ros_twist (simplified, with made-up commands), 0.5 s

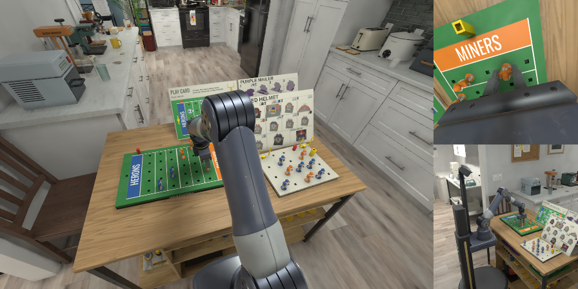R 569 36 78, -2 -15 -99, -100 1 1, 29. Base. Head -14 44. Camera 21 133 726, 70 -18 -69, -25 -97 0

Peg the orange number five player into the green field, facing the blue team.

twist: {linear: {x: -0.001, y: -0.002, z: -0.019}, angular: {x: 0.00, y: 0.00, z: 0.00}}
gripper: {position: 0.000}
cmd_vel: {linear: {x: 0.000, y: 0.000}, angular: {z: 0.000}}
head: {pan: 0.00, tilt: 0.00}
